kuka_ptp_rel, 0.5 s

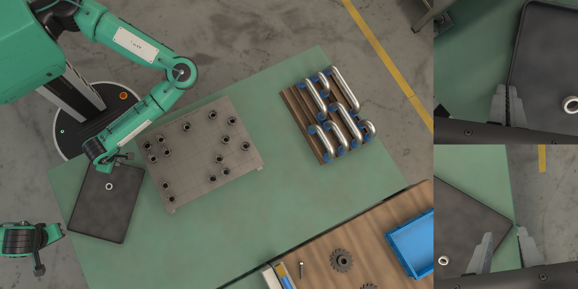R joints 83 39 -85 96 -95 91 -118, 613 -187 990, 0 -1 -100, -8 -100 1, 35. L joints 77 32 -99 115 73 -81 129, 460 81 877, 0 0 -100, 68 -73 0, 3. Torso joints 674. Base. Camera 865 291 2081, -20 12 -97, 55 84 -1

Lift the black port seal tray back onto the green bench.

L: PTP_REL {A1 -2.25, A2 -2.08, A3 1.57, A4 2.43, A5 -1.88, A6 -2.54, A7 18.99}
L: GRIP(0.1)
